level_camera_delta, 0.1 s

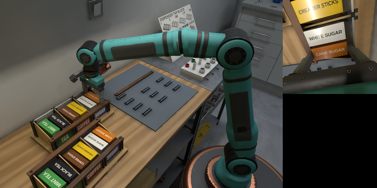R -187 683 842, 0 100 -1, -80 0 60, 94. Camera 780, 3 62 79, 100 -5 0

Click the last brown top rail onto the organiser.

R500494500500500500500
